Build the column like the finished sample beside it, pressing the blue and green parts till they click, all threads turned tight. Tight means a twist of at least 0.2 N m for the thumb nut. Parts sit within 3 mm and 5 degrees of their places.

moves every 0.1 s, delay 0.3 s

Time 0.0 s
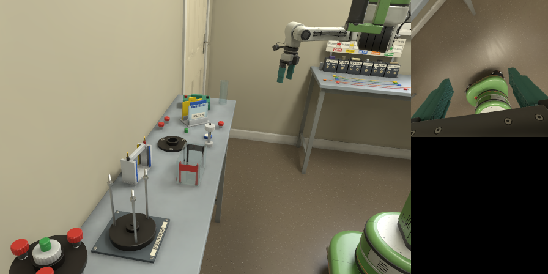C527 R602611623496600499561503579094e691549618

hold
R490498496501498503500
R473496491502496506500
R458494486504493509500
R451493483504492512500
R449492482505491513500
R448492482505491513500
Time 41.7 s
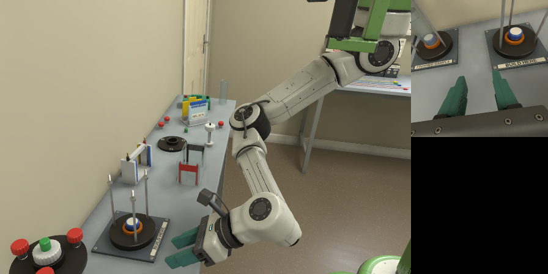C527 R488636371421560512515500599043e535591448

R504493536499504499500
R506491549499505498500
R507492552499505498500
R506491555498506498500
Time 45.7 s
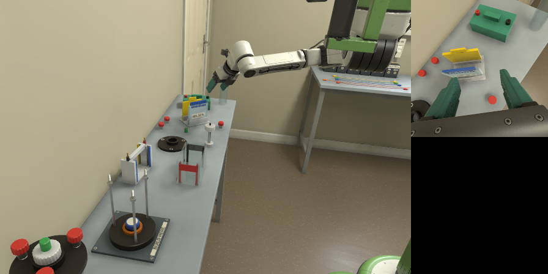C527 R516612582463580547581504558067e623562551

R516499553500506499500
R516499553500506499500
R516499552500506499500
R516500552500506499500
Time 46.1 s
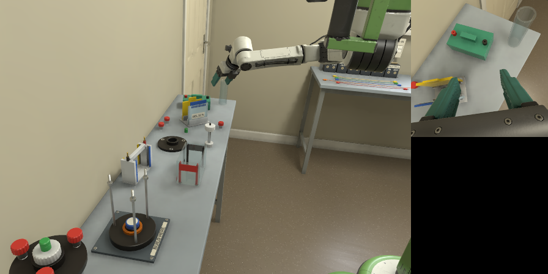C527 R523612608469581550587502550067e622557552

R516500552500507499500
R515502550500506499500
R511506545500505499500
R506513535500504499500
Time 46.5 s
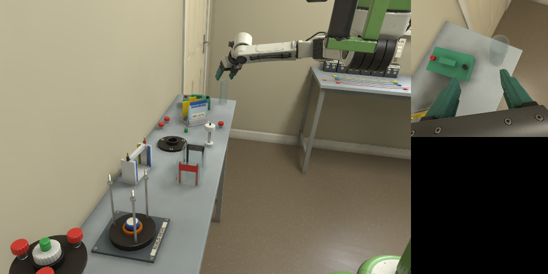C527 R529612630475582552591501542067e615555553

R500518523501503499500
R499513511
R499505503
hold
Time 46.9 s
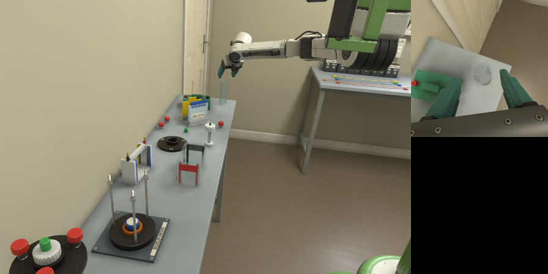C527 R531617646479582553593500536067e602557553

hold
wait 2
R502500496
R503500492
R503500494e509497501
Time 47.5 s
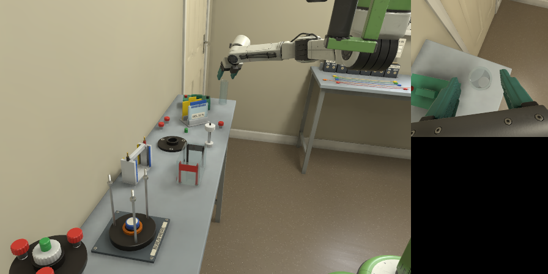C527 R531618647479582554593500536067e600558552

hold
hold
hold
hold
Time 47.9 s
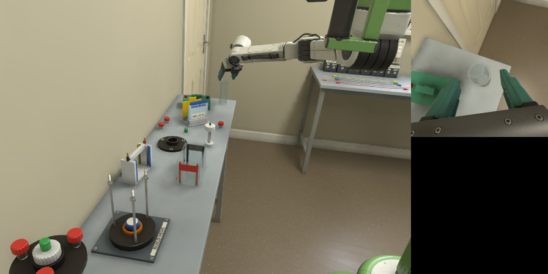C527 R532618645479582554593500536067e604557553

R498510507
R495519514499500500500
R494522513
R497517508
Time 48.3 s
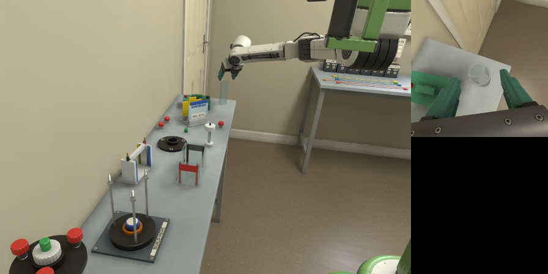C527 R532619646480582554593500536067e602558552

R500511504
hold
hold
R500499500500501500473
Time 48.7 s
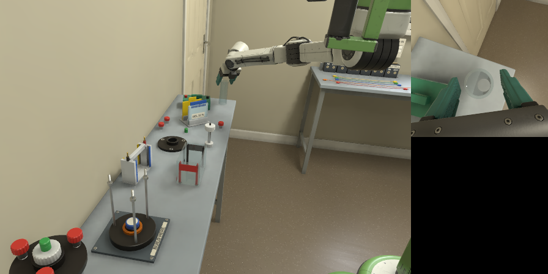C527 R530627650480582553593500536067e590561550

hold
hold
hold
hold
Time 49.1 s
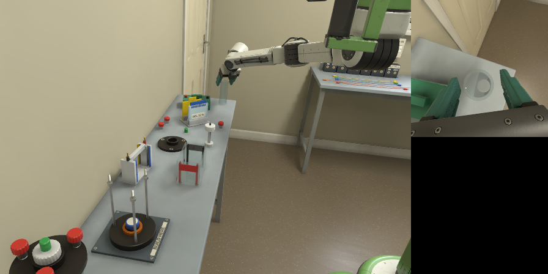C527 R530627650480582553594500535067e590561549

hold
hold
hold
hold
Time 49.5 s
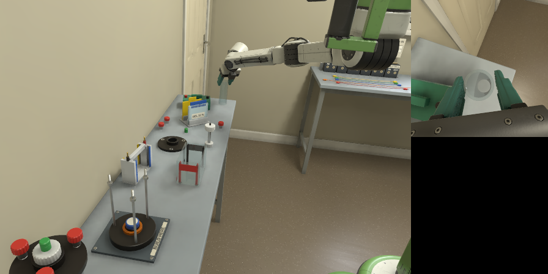C527 R530627650480582553594500535044e590561550

R500500499500500500495
hold
hold
R500500500
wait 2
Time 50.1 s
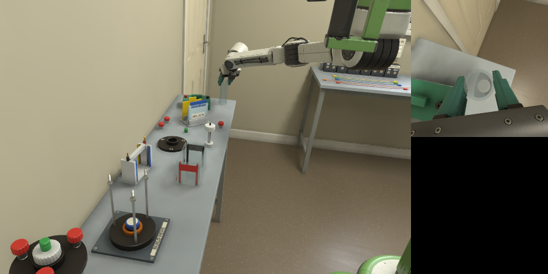C527 R530627650480582553594500535044e590561550

hold
R502485494
R504469488500499500500
R506453487
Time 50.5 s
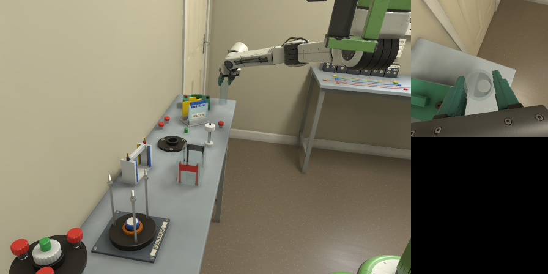C527 R530627650480582553594500535044e590561550

R503449487500498501500e534472507
R501448482501498501500e534470505
R501454474501498502500
R498467464502498503500
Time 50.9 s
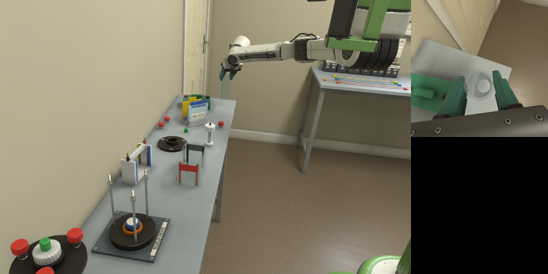C527 R531614646479582553593500536044e605553554

R495480455503498504500
R492491448503499505500
R492496446503499506500
R491498445504498506500
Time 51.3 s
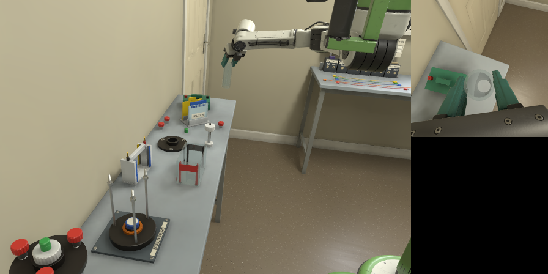C527 R532598633475580555592502539044e620547554

R491498445504498506500
R491499444504498506500e516514493
R491499445504499506500e513516493
R492498445504499506500
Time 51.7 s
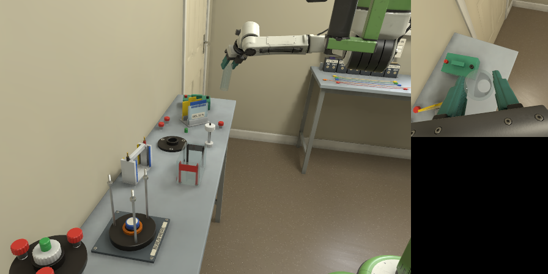C527 R529596611468575558591507541044e631554551

R491498445503498506500
R492498445504498506500
R491499444504498506500
R491498445504499506500
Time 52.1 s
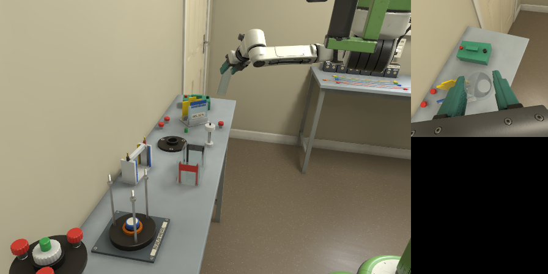C527 R527595588460568561589513543044e636561549

R491498445504499506500
R492498445504498506500
R492498445504498505500
R492498446503499505500
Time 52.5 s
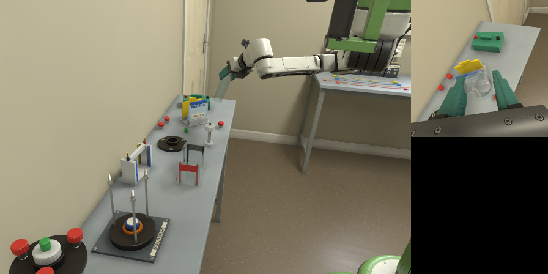C527 R524595565453561564587518546044e633570546

R491499446503499506500
R491499446504498506500
R491499446504498505500e459530489
R490499446e454544477
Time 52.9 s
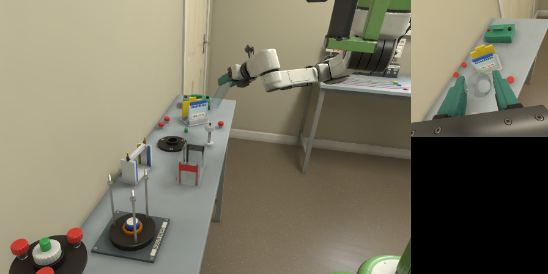C527 R522594542447554566584523549044e623579545

R489499448501499501500e452549467
R490499459e463546463
R491500471500499500500e477551452
R493500477500499499500e486551443
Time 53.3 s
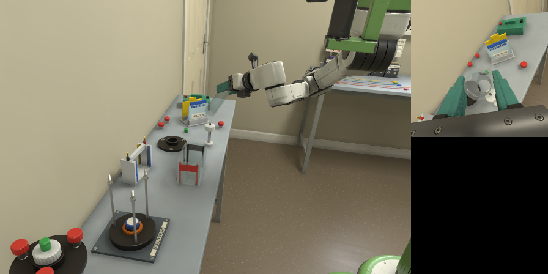C527 R519594519443548566582526552044e605595536

R493500478500499499500e486543443
R493500477500499499500e484533446
R491500474499499498500e480530441
R489500470498500497500e477525437
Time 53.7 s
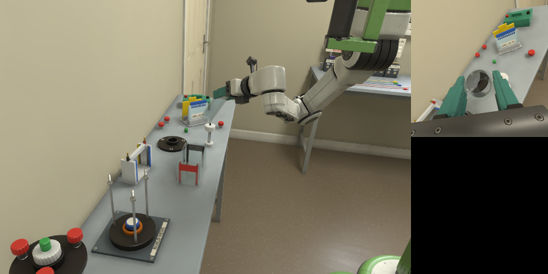C527 R516594506442549565581525553044e598614513

R489500469498499497500e478518439
R491500473499499497500e483512451
R493500478499499498500e487507462
R493500481499500498500e490504468
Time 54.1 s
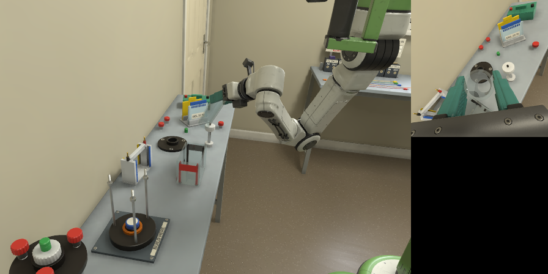C527 R513594496443552564581523553044e592623494

R493500482499500498500e491502470
R493500481499499498500e491501472
R494500481499499498500e492501473
R494500481499499498500e492500474
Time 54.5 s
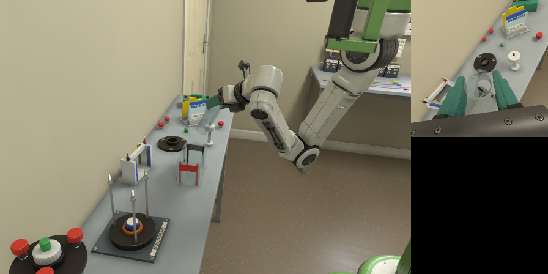C527 R510594486445555563582521553044e586627476

R493500482499499498500e492499475
R493500482e493498476
R494499481499500498500e493497476
R494500481498500498500e493496477
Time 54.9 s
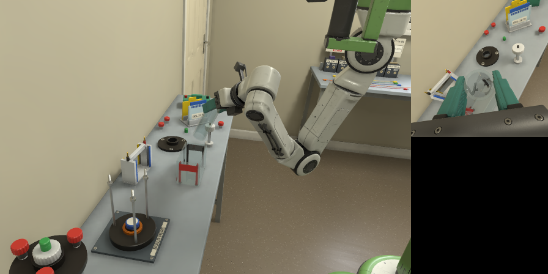C527 R508594477447559561582518554044e582627462

R493500479498499498500e493495475
R491500475498499497500e492494471
R490500471498499497500e491492469
R489500469498499496500e492491468
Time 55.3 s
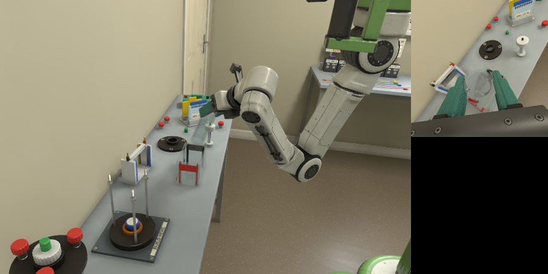C527 R505595469448561560582517554044e580626452

R487500462498499495500e491488463
R484501452497499494500e490483457
R483501447496498494500e490480455
R482500447496498494500e490478456
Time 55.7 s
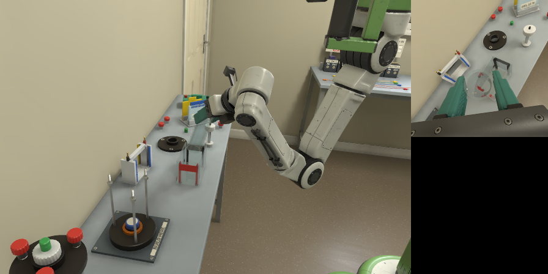C527 R501595457451566558583514555044e577621438

R482500448497498494500e492475456
R481500447497498494500e496471454
R482500447496498494500e499467452
R482500448496498494500e500463453
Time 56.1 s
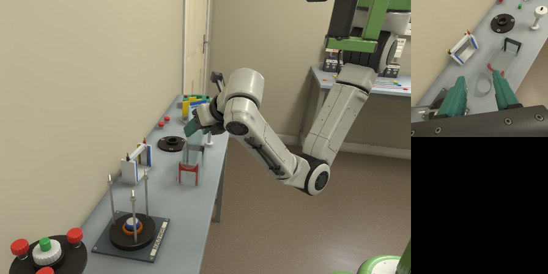C527 R495595435457572554583508556044e574612419

R478502452496499494500e498460457
R474504458497499495500e494457463
R468507471498498496500e488462476
R463509484498498498500e479470491
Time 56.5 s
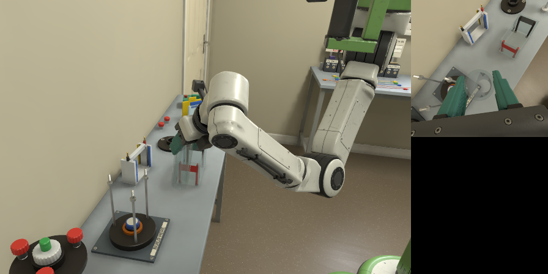C527 R488596412463579549582503558044e574597400

R461510497e474479503
R463510505
R465512509
R467516510
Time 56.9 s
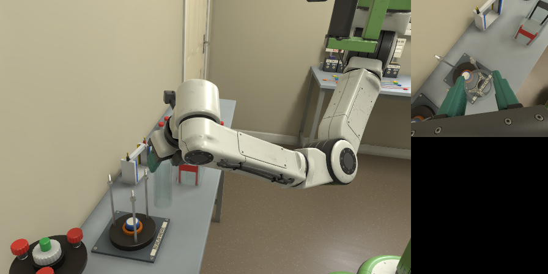C527 R475599401467582547581500559044e566583393

R476521508
R487523506
R495517504
hold
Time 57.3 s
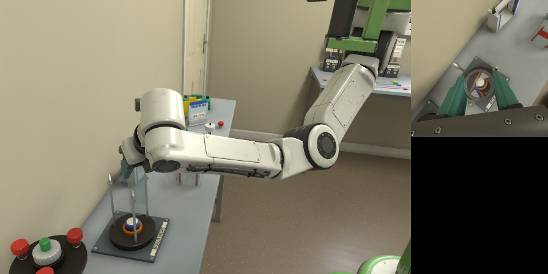C527 R461605402466582546581500559044e557579398

hold
hold
hold
hold
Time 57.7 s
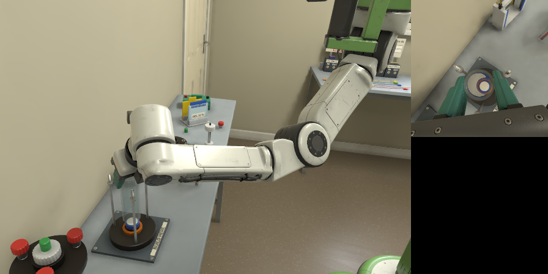C527 R459611403466582546581500559044e556580399

hold
R499498501
hold
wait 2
R501501500
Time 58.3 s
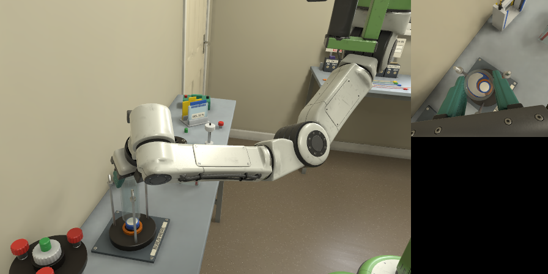C527 R458611403466582546581500559044e556580399

R501503499
R500504499
R500504499
R500505499
R500505499
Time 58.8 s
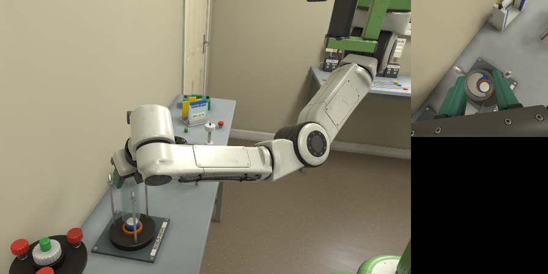C527 R459612403466582546581500559044e556580399

R500505500
R500505500
R500506500
R500506500
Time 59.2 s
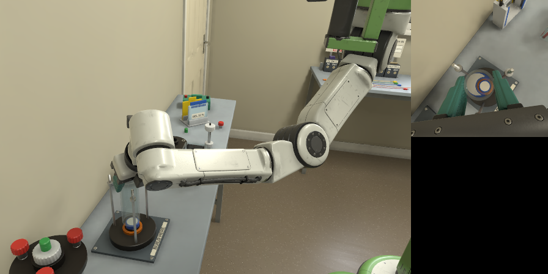C527 R458614403466582546581500559044e556581400

R500507500
R500505500
R500505500
R500505500
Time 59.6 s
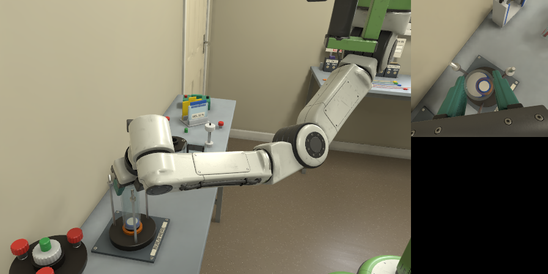C527 R459617403467582546581500559044e556582400

R500504500
R500499500500500500500
hold
hold
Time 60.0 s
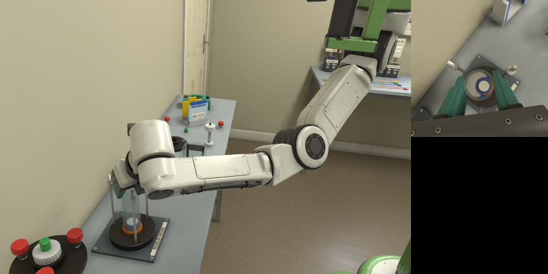C527 R459619402466582547581500559044e556582401

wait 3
R500500500500500500510
R500500500500500500507
hold
R500499500
hold
hold
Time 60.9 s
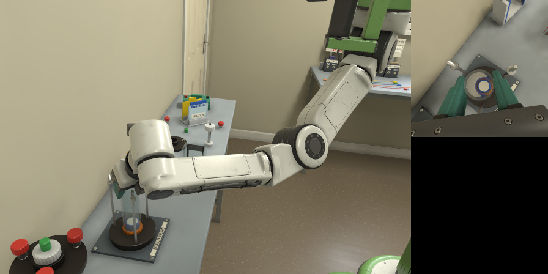C527 R459619403467582546581500559044e556582401

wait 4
R500500500
hold
hold
R501482500500499500500
R501465500499498500500
R500455502499495500500
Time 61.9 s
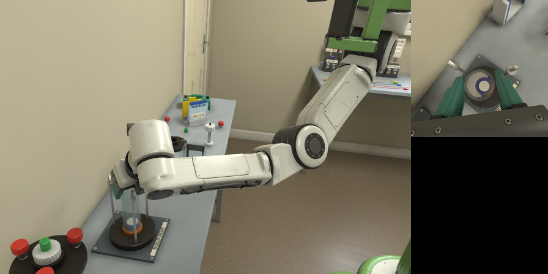C527 R458619402466582546581500559051e556582401

R501457506500493500521
R503465516500492502500
R505478526501492505500e513517501
R507490539502492509500e519531507
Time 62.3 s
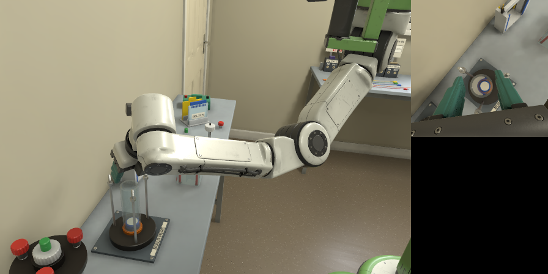C527 R459602404463582543577500564051e556579398

R508496547503492511500e521539514
R510498552503492512500e521541519
R510498553503492512500e520539523
R510497553503492513500e519537526
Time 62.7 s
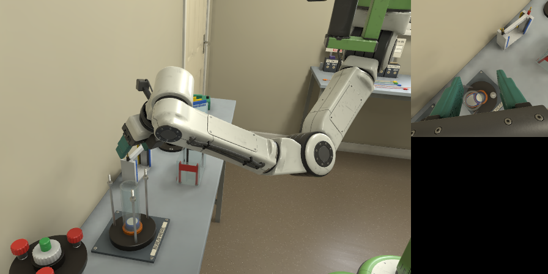C527 R461596418449577539568508573066e563590402

R510497552503491513500e518534528
R511497552503491512500e517531530
R511497552502492511500e514527531
R511499552502492508500e509521531
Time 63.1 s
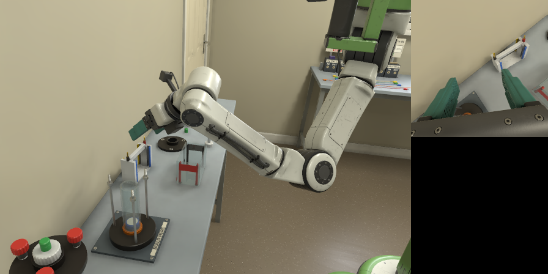C527 R464595440432565534556517581072e571606412

R512499551502491504500
R512499552502491500500e496513536
R512500550502492497500e491511541
R512501543501493495500e488506537
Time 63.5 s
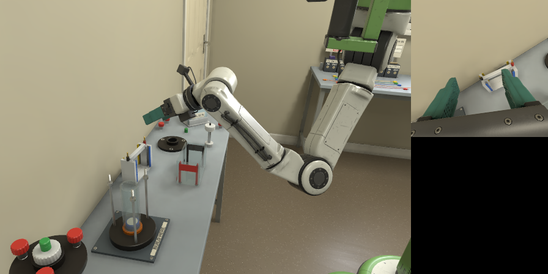C527 R467595462421555526543520588072e574615425

R510501534501494493500e487502532
R508501530501495493500e488502536
R508501530501495493500e491503543
R509501530500495493500e494502547
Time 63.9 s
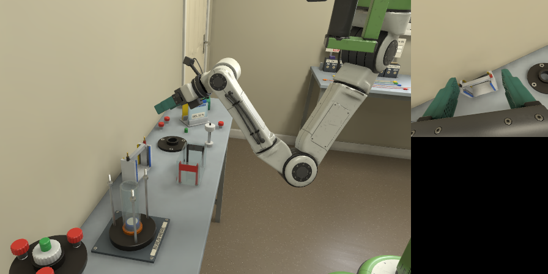C527 R471595481422560518534516593072e569618440

R509501530501495493500e496500548
R509501531501495492500e498499548
R510501531501495492500e499496548
R510501533501495492500e502494549
